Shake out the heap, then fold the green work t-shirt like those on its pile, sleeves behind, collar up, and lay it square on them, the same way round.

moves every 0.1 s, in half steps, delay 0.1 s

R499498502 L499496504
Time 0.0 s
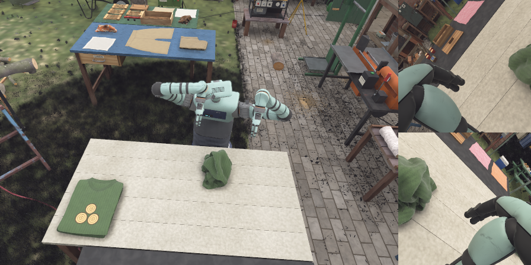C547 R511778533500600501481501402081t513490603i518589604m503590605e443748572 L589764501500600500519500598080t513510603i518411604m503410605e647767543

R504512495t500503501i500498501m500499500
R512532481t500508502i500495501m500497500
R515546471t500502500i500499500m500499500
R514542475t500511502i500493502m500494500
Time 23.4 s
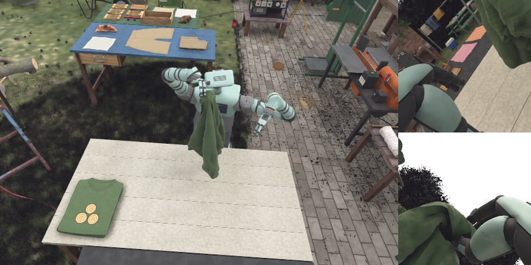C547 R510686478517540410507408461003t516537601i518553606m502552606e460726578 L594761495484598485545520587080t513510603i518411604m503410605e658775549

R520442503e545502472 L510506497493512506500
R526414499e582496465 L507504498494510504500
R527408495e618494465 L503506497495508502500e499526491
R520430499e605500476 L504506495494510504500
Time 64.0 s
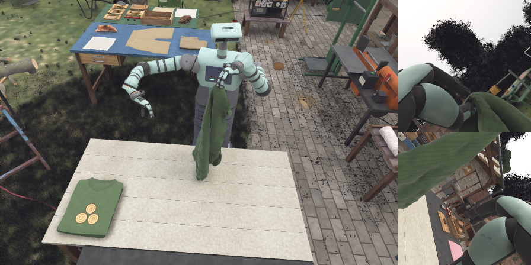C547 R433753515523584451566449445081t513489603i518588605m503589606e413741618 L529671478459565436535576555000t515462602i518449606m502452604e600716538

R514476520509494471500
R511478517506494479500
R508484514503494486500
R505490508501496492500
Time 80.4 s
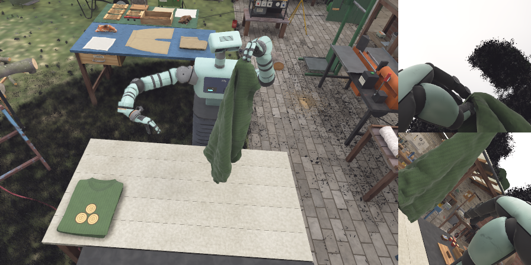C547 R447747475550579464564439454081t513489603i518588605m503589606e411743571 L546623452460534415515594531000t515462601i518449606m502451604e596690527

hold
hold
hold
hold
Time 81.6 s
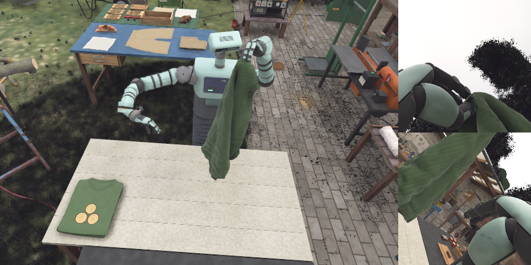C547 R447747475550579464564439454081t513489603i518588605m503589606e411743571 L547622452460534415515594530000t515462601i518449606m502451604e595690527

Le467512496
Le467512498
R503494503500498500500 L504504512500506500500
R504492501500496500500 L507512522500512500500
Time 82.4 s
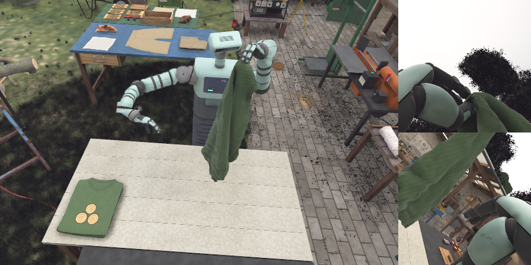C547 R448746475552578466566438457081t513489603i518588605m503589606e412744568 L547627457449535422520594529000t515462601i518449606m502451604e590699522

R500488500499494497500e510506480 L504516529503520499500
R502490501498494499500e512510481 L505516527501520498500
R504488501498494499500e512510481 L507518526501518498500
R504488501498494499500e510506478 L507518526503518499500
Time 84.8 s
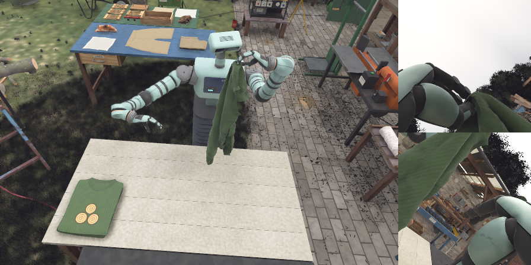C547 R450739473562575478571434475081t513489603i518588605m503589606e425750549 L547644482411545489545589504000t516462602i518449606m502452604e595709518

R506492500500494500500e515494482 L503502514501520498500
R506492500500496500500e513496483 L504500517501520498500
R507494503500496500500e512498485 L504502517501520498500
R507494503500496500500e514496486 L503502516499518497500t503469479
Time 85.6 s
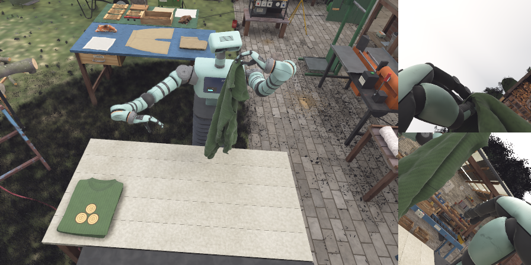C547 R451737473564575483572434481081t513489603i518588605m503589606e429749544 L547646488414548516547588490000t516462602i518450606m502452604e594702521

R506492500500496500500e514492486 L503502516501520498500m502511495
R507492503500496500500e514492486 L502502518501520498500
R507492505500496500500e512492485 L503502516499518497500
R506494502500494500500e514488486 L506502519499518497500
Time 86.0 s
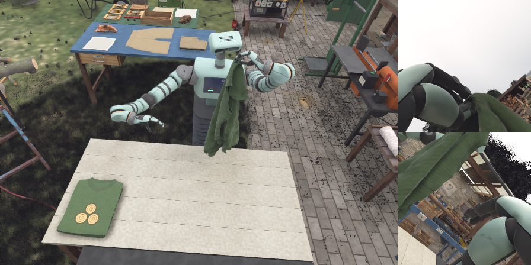C547 R452736472565575485573433484081t513489603i518588605m503589606e432748541 L547647491418549531546587482000t516462602i518450606m503453604e593696523

R506496502e511490487 L506504519501514498500e506464524
L505502515t503469479e499496502
hold
hold
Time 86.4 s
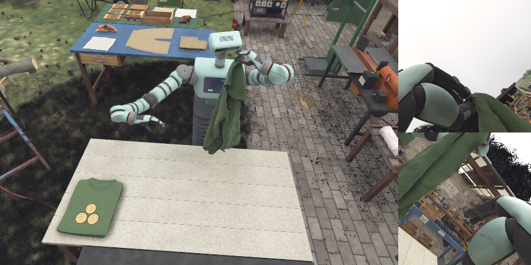C547 R453736472565575487573433485081t513489603i518588605m503589606e433746540 L547648493422550537545587479000t516462602i518450606m503453604e595688528

hold
Lm501511494
hold
hold
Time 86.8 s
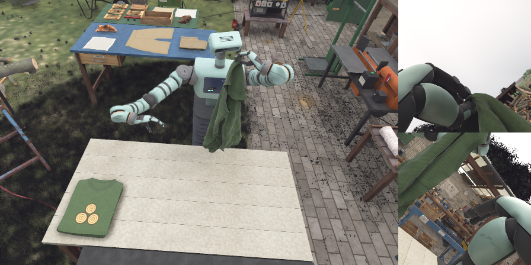C547 R452736472565575487573433485081t513489603i518588605m503589606e433747540 L547648493422550537545587479000t516462602i518450606m504452604e595688528

hold
hold
hold
hold
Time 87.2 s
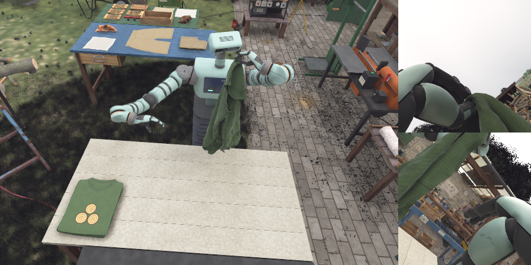C547 R452736472565575487573433485081t513489603i518588605m503589606e433747540 L547648493422550537545587479000t516462602i519450606m505452604e595688528

hold
hold
hold
hold
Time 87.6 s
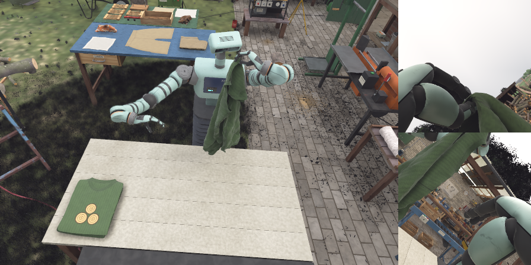C547 R452736472565575487573433485081t513489603i518588605m503589606e433747540 L547648493422550537545587479000t516462602i519450606m505452604e595688528

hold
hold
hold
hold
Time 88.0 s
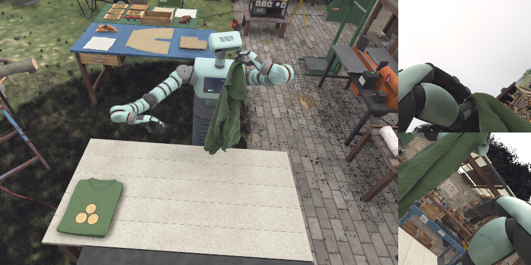C547 R452736472565575487573433485081t513489603i518588605m503589606e433747540 L547648493422550537545587479000t516462602i519450606m505452604e595688528

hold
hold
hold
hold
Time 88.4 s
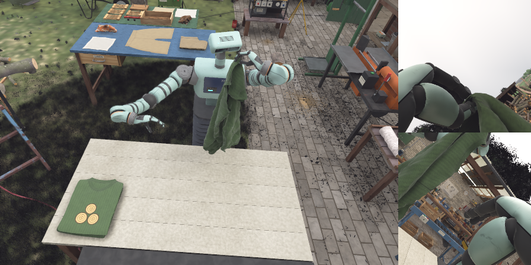C547 R452736472565575487573433485081t513489603i518588605m503589606e433747540 L547648493422550537545587479000t516462602i519450606m505452604e595688528

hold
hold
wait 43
L501498509
L498496510e492512493
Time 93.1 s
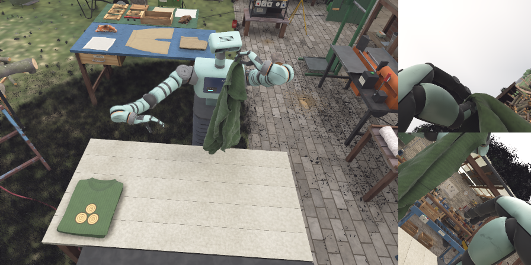C547 R452736472565575487573433485081t513489603i518588605m503589606e433747540 L547648493422550537545587479000t516462602i519450606m505452604e595688528

L498498512
L498500516
L499500519
L497498520
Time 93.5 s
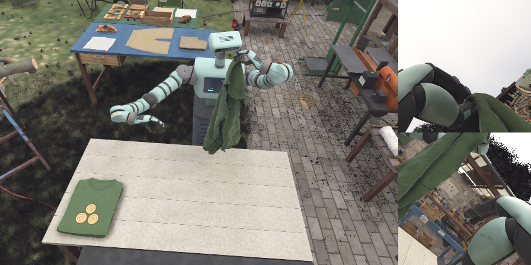C547 R452736472565575487573433485081t513489603i518588605m503589606e433746540 L546647495422550537545587479000t516462602i519450606m505452604e591694525

L496498522
L497498525
L495498524
L495498524
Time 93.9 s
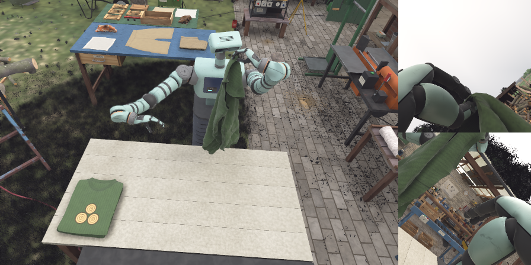C547 R452736472565575487573433485081t513489603i518588605m503589606e433746540 L545647498422550537545587479000t516462602i519450606m505452604e588701522

L495498524
L496498522
L496498522
L496498522
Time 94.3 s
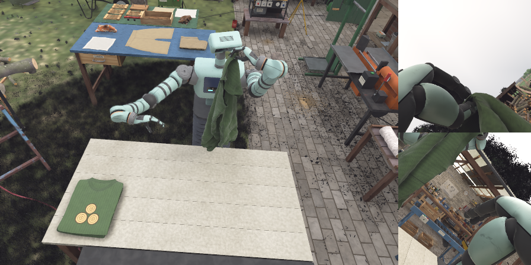C547 R452736472565575487573433485081t513489603i518588605m503589606e433746540 L543647503422550537545587479000t516462602i519450606m505452604e585705521

L497498520
L497498520
L497496518
L501496515
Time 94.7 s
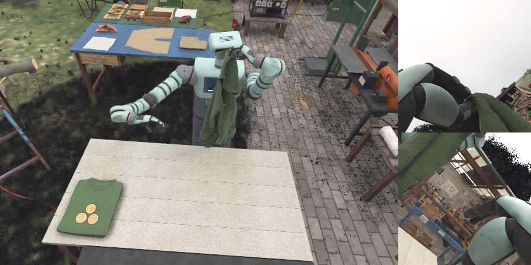C547 R452736472565575487573433485081t513489603i518588605m503589606e433746540 L541648507422550537545587479000t516462602i519450606m505452604e583708520

L501498513
L500498511
hold
hold
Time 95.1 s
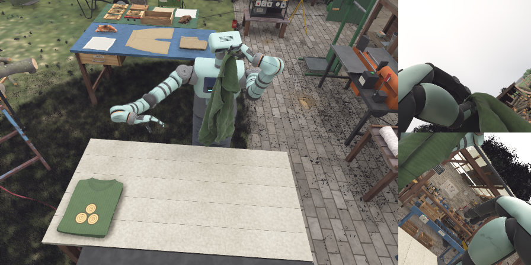C547 R452736472565575487573433485081t513489603i518588605m503589606e433746540 L541648509422550537545587479000t516462602i519450606m505452604e582709520

hold
hold
hold
L506498502
L506498500
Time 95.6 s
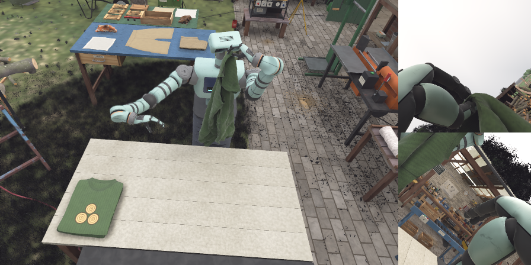C547 R452736472565575487573433485081t513489603i518588605m503589606e433746540 L540648509422550537545587479000t516462602i519450606m505452604e582709520

L506498500
hold
hold
hold
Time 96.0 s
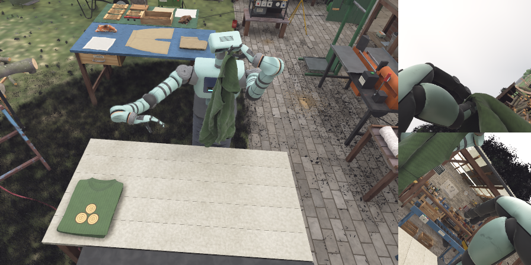C547 R452736472565575487573433485081t513489603i518588605m503589606e433746540 L541648508422550537545587479000t516462602i519450606m505452604e582709520

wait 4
R503496503500502500500
R503498499504506501500
R500500496509510505500
R499502491514516509500
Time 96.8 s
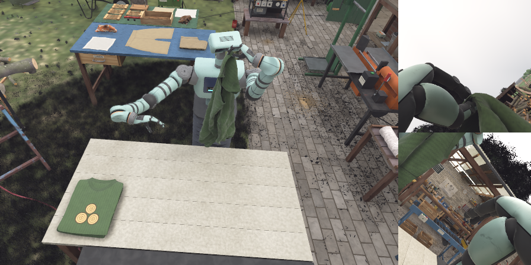C547 R452736472565575487573434483081t513489603i518588605m503589606e433747540 L541648508422550537545587479000t516462602i519450606m505452604e582709520

R499504485517524513500
R495508479517530517500e488494508
R489510472516536519500e487492512
R483512466514544520500e486494514
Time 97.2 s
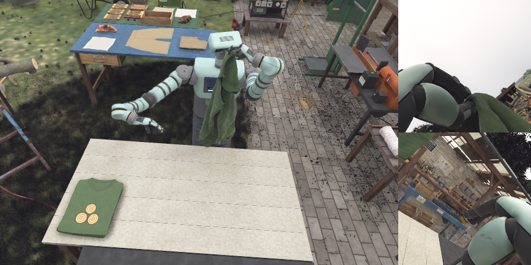C547 R451739468555582486574444463081t513489603i518588605m503589606e431746541 L541648508422550537545587479000t516462602i519450606m505452604e582709520

R477514459509550522500e484494515
R468516456503556527500e483498517
R458512452493558529500e482500519
R453502448484558532500e482496519
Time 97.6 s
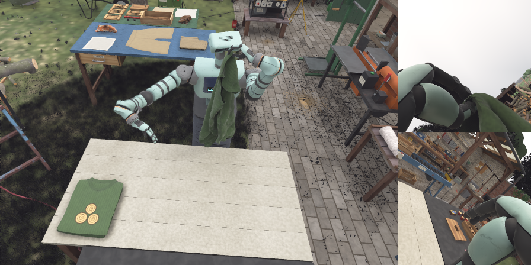C547 R444743458533591477563460433081t513489603i518588605m503589606e427745545 L541648508422550537545587479000t516462602i519450606m505452604e582709520

R449492449471556536500e481498523
R451478454459548540500e479498526
R464462461448536542500e477492528
R486446469439524543500e479494526
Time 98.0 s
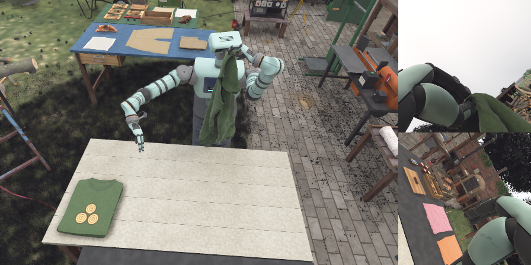C547 R432742445494588453543459419081t513489603i518588605m503589606e423744550 L541648508422550537545587479000t516462602i519450606m505452604e582709520

R514434473433508535500e486496520
R542420473432492517500e495490507
R561410474434480494500e505484493
R572402478439466479500e514478480
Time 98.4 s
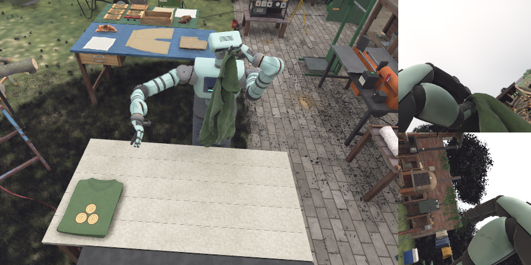C547 R432727437472553420548435441081t513489603i518588605m503589606e419742554 L541648509422550537545587479000t516462602i519450606m505452604e582709520

R583404491448452474500e520474471
R592416507460440476500e522470470
R597436526471430485500e524470471
R600456542486424492500e526468471
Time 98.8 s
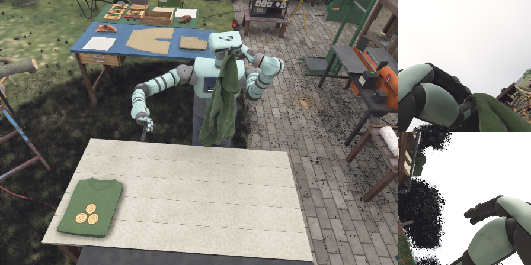C547 R451707434509519402546412487081t513489603i518588605m503589606e423736549 L541648508422550537545587479000t516462602i519450606m505452604e582709520

R595476555500422500500e526464471
R587496565512422507500e526468471
R572512570525424512500e526468476
R554522572538430519500e526466476
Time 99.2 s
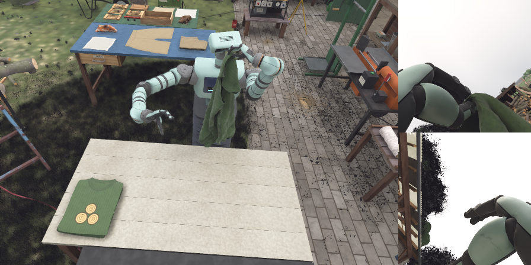C547 R472702446561517423544412515081t513489603i518588605m503589606e427729545 L541648508422550537545587479000t516462602i519450606m505452604e582709520

R539526572547436524500e528466476
R529530571554442527500e531470480
R528532568563450530500e532470478
R539536562571456538500
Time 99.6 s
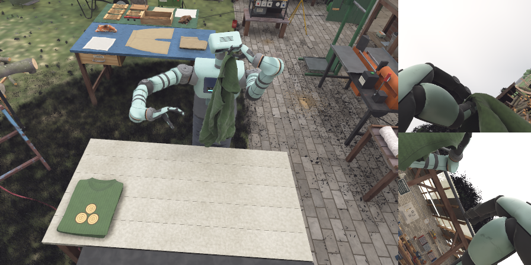C547 R482710462583548471552415509081t513489603i518588605m503589606e431722541 L541648508422550537545587479000t516462602i519450606m505452604e582709520

R556544555577460546500
R568546547577468551500
R564540539570476552500
R553530535558484550500
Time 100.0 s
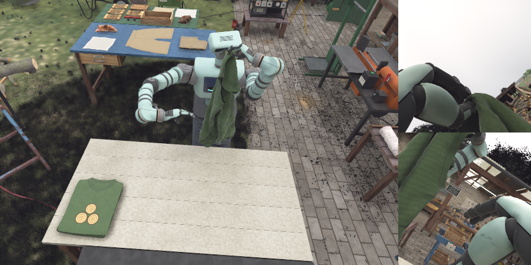C547 R491721475563572529577439485081t513489603i518588605m503589606e441716535 L541648508422550537545587479000t516462602i519450606m505452604e582709520

R542518531545492545500
R531512527535496539500
R520506520524498528500
R512502513515500516500
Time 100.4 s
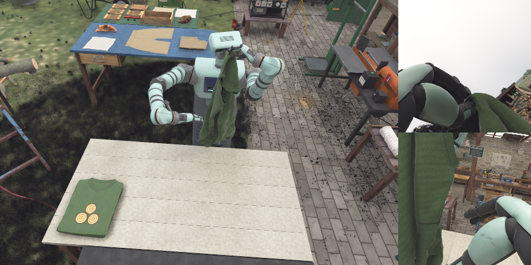C547 R499726482537572558593473476081t513489603i518588605m503589606e451711531 L541648508422550537545587479000t516462602i519450606m505452604e582709520

R506500507507500509500
R503498503501500503500
hold
hold
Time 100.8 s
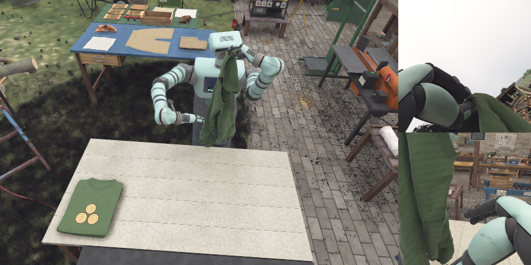C547 R501727483528570566596486474081t513489603i518588605m503589606e454710530 L541648508422550537545587479000t516462602i519450606m505452604e582709520

hold
hold
hold
R502498507
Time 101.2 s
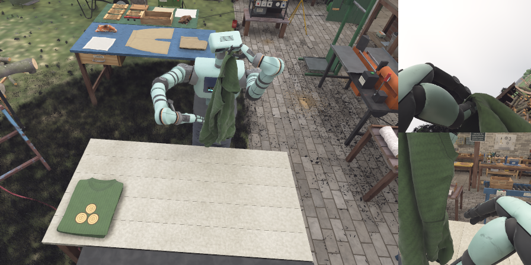C547 R501727483528570566596486474081t513489603i518588605m503589606e454710530 L541648508422550537545587479000t516462602i519450606m505452604e582709520

hold
hold
hold
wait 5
R511498504t500501501i499500500m500499500
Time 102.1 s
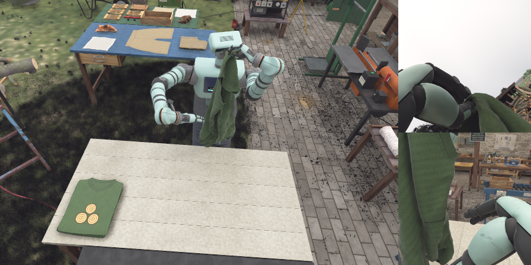C547 R501727484528570566596486474081t513489603i518588605m503589606e453710530 L541648508422550537545587479000t516462602i519450606m505452604e582709520

R524498505502498501500t500503501i500498501m500497500
R535498505t500506502i500496501m500498500
R541498505501498503500t500503501i500498501
R547498507503498503500t500502501
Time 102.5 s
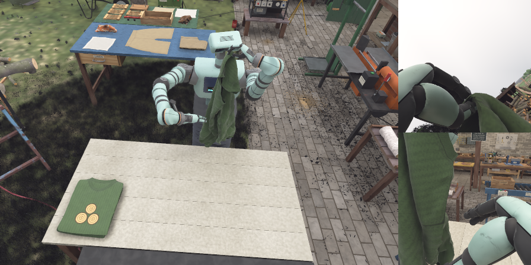C547 R505728484527569567596487475081t513492604i518586605m503587606e456710529 L541648508422550537545587479000t516462602i519450606m505452604e582709520

R550498508503496503500t500512502i500493501m500495500
R548498508504496501500t500502500i500498500m500499500
R548500509504496501500t500503500i500497500m500496500
R544500513m500500499
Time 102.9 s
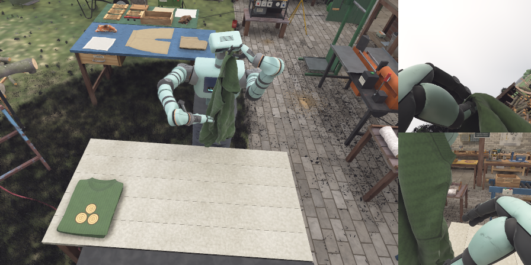C547 R515728484524568569597489477070t513500606i518581606m503585606e462710527 L541648508422550537545587479000t516462602i519450606m505452604e582709520

R539500517501496503500t500508501i500495501m500496500
R530498518501496503500t500499500i500500499m500499500
R524498516502498501500t500503500i500498500m500498500
R514498509t500515500i500490501m500494500
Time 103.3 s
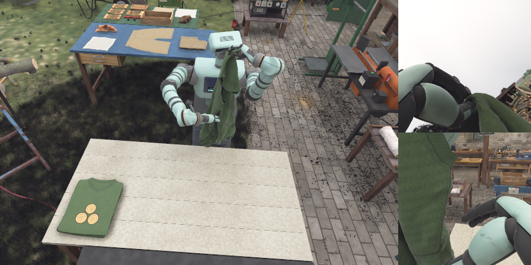C547 R523728486521567571598491480066t513502606i518579606m503582605e466710526 L541648508422550537545587479000t516462602i519450606m505452604e582709520

Rt500498500i500499500m500499500
R500498504t500510500i500491500m500495500
Rt500491499i500506499m500501500
R500498506i500505499
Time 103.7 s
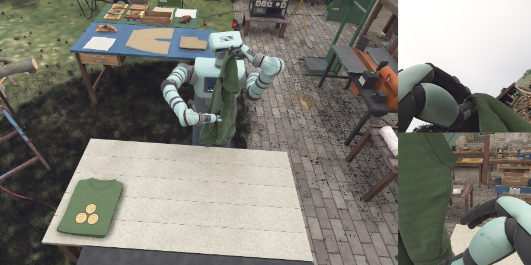C547 R525728487520567571598491480059t513505606i518575606m503579605e466710526 L541648508422550537545587479000t516462602i519450606m505452604e582709520

R500500511m500501500e499494502
R502502518t500496499i500502499
R502504522t500502500i500498500m500498500
R501506526t500499499i500499500
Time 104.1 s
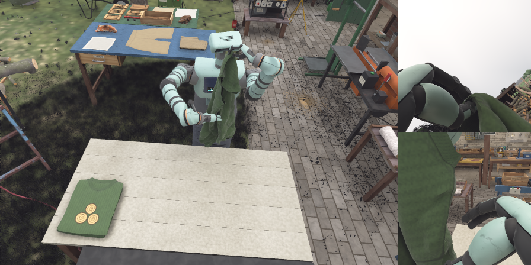C547 R525729488520567571598491480066t513501605i518579605m503579605e464708527 L541648508422550537545587479000t516462602i519450606m505452604e582709520

R499508530t500502500i500497500
R501508530500498500500t500508501i500493501m500497500
R502508529t500502500i500499500m500499500
R503506527t500498500
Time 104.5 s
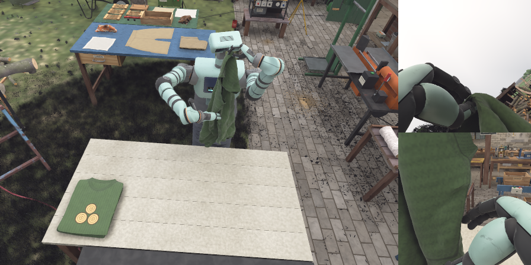C547 R525731493520567571598491480063t513501605i518577605m503578605e458708529 L541648508422550537545587479000t516462602i519450606m505452604e582709520

R503504525t500497499
R501502520
R502500511
hold
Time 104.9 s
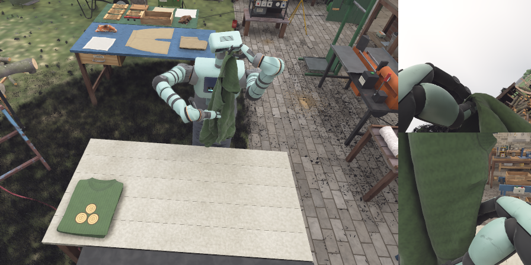C547 R526733498520567572598491481062t513502605i518576605m503577605e454707531 L541648508422550537545587479000t516462602i519450606m505452604e582709520

hold
hold
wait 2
R499498502
hold
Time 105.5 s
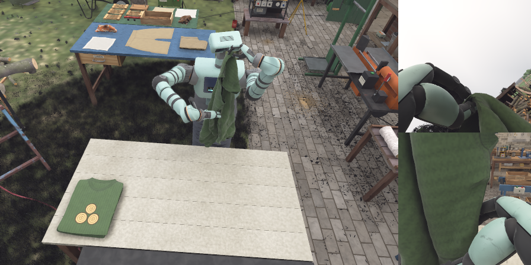C547 R526733499520567572598491481062t513502604i518576605m503577605e454707531 L541648508422550537545587479000t516462602i519450606m505452604e582709520

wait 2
Rt500501500
Rt500511500i500494500m500497500
R500496504t500503500i500498500m500498500
Rt500508500i500495500m500497500
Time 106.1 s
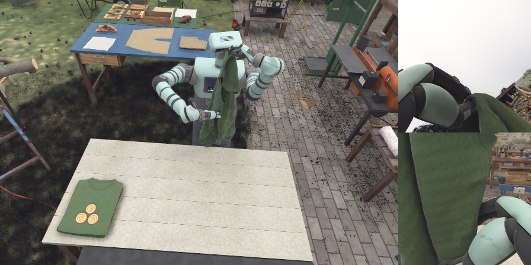C547 R526733499520567572598491481059t513504604i518575605m503576605e454707531 L541648508422550537545587479000t516462602i519450606m505452604e582709520

Rt500498500i500499500m500498500
hold
Rt500501500i500497500m500495500
Rt500508500i500495500m500498500
Rt500501500i500498500m500498500
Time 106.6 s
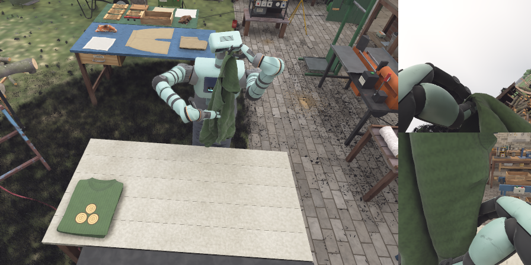C547 R526733499520567572598491481050t513508605i518571605m503571605e454707531 L541648508422550537545587479000t516462602i519450606m505452604e582709520

Rt500507500i500495500m500497500
Rt501516497i500488498m500492498
Rt500502500i500497500m500495500
Rt500509498i500493499m500495499
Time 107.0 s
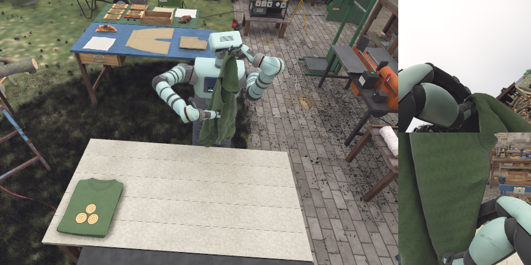C547 R526733499520567572598491481032t513519604i518562605m503566605e454707531 L541648508422550537545587479000t516462602i519450606m505452604e582709520

Rt499493501i500504501m500500501
Rt500499500i500499500m500496500
Rt500502500i500498500m500499500
Rt500501500i500498500m500499500
Rt500503500i500496500m500496500
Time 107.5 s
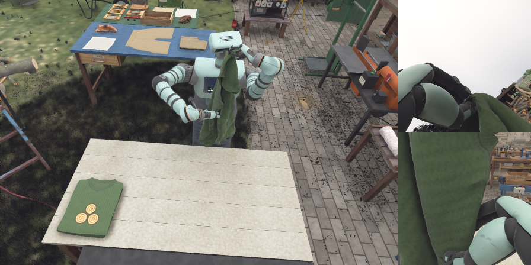C547 R526733499520567572598491481030t513519604i518561605m503563605e454707531 L541648508422550537545587479000t516462602i519450606m505452604e582709520

hold
Rm500496500
Rt500506499i500496499
Rt501518495i500488497m500495498
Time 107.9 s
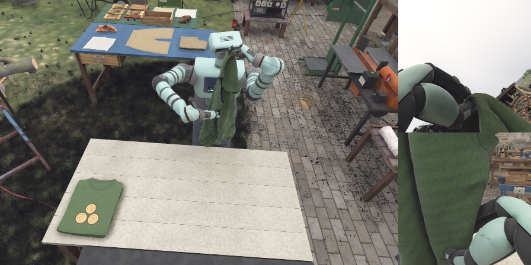C547 R526733499520567572598491481025t513521604i518558605m504559605e454707531 L541648508422550537545587479000t516462602i519450606m505452604e582709520

Rt500501500i500499500m500499500
Rt501509498i500494499m500496499
Rt502518493i499488496m500491498
Rt504531483i499478490m500487495
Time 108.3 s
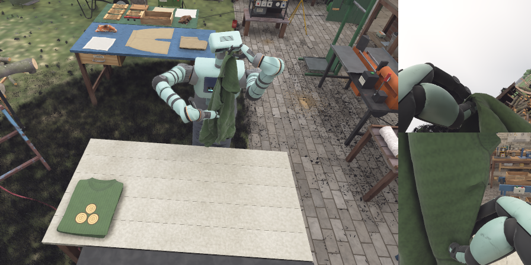C547 R526733499520567572598491481011t513530602i518551604m504556604e454707531 L541648508422550537545587479000t516462602i519450606m505452604e582709520

Rt504527484i499481491m500488496
Rt504525484i499480490m501491497
Rt504525485i499479490
Rt504526484m501492497
